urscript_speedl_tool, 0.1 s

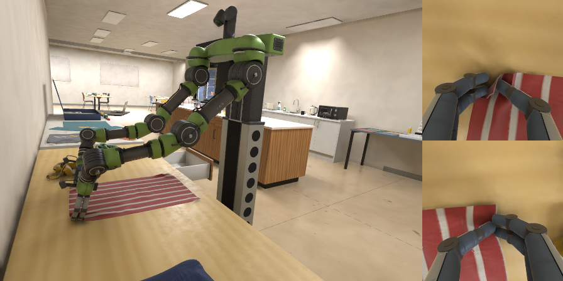R -619 493 1065, -24 97 -6, -49 -7 87, 0, tips 0 -4 139, 12 8 143, -12 8 143. L -468 491 789, -20 96 -21, -53 7 84, 11, tips 0 13 144, 12 -15 146, -12 -14 145. Base. Camera 1309, 2 21 98, 100 -7 0

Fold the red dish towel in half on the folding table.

speedl(in_tool([-0.001, -0.009, -0.006, 0.00, 0.00, 0.00]), a=5) # right
rq_move(255) # right
set_thumb([0.000, 0.000, 0.000]) # right
set_index([0.000, -0.012, 0.001]) # right
set_middle([0.000, 0.000, 0.000]) # right
speedl(in_tool([0.003, 0.003, 0.003, 0.00, 0.00, 0.00]), a=5) # left
rq_move(255) # left
set_thumb([0.000, -0.082, -0.045]) # left
set_index([0.000, 0.071, -0.032]) # left
set_middle([0.000, 0.069, -0.030]) # left
set_base([0.000, 0.000, 0.00])
